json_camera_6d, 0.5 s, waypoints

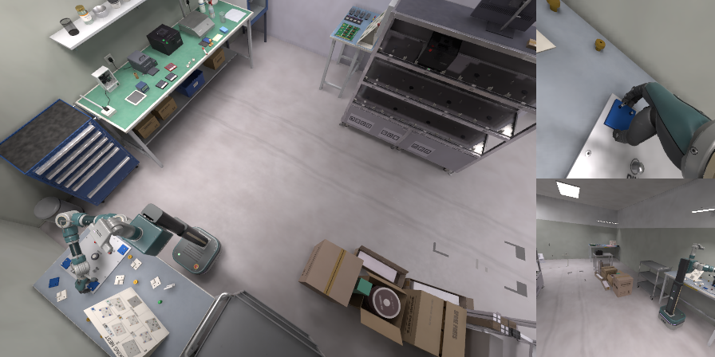R -1224 743 1527, 0 44 90, -50 78 -38, 53, tips 15 12 124, 24 80 125, 6 80 125, -10 43 56, -22 41 51. Base. Camera 2585, 1 -42 -91
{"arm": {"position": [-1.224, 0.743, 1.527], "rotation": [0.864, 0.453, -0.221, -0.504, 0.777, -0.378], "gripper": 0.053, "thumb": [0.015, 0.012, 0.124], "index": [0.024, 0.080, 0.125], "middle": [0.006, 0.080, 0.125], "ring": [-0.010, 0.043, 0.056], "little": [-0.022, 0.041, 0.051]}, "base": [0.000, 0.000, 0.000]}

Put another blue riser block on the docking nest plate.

{"arm": {"position": [-1.225, 0.742, 1.528], "rotation": [0.864, 0.453, -0.221, -0.504, 0.776, -0.379], "gripper": 0.070, "thumb": [0.015, 0.001, 0.124], "index": [0.024, 0.090, 0.126], "middle": [0.006, 0.090, 0.125], "ring": [-0.010, 0.042, 0.057], "little": [-0.021, 0.040, 0.053]}, "base": [0.000, 0.000, 0.000]}
